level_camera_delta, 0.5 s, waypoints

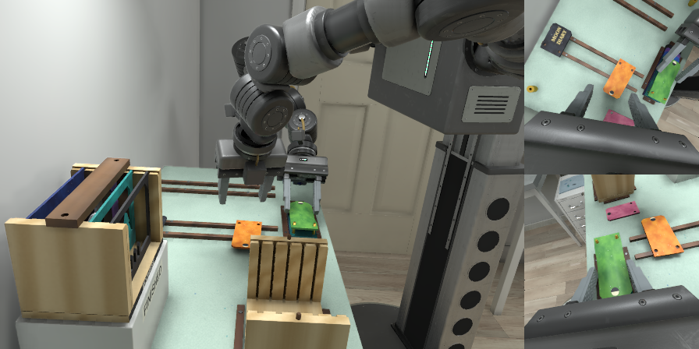R 111 400 818, -1 63 -77, -100 -1 1, 52. L -15 320 692, -11 91 41, 97 0 25, 64. Camera 441, 2 37 93, 100 -6 0

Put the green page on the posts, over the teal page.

R500508501500499499499 L500500500
